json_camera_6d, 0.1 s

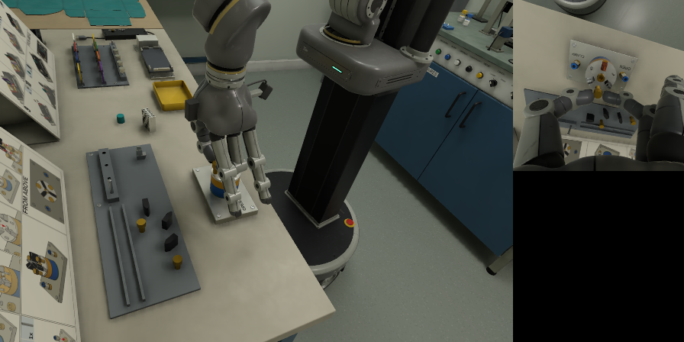R -76 -12 629, -16 73 67, 59 61 -53, 13, tips 0 -19 157, 30 115 165, 0 17 160, -30 110 168. Base. Camera 1357, 16 -73 -66
{"arm": {"position": [-0.076, -0.012, 0.629], "rotation": [0.795, -0.307, 0.523, 0.586, 0.611, -0.532], "gripper": 0.013, "thumb": [0.000, -0.019, 0.157], "index": [0.030, 0.115, 0.165], "middle": [0.000, 0.017, 0.160], "ring": [-0.030, 0.110, 0.168]}, "base": [0.000, 0.000, 0.000]}

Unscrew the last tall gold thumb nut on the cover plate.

{"arm": {"position": [-0.076, -0.013, 0.628], "rotation": [0.975, 0.004, 0.224, 0.161, 0.684, -0.712], "gripper": 0.013, "thumb": [0.000, -0.019, 0.158], "index": [0.030, 0.117, 0.163], "middle": [0.000, 0.016, 0.160], "ring": [-0.030, 0.112, 0.166]}, "base": [0.000, 0.000, 0.000]}
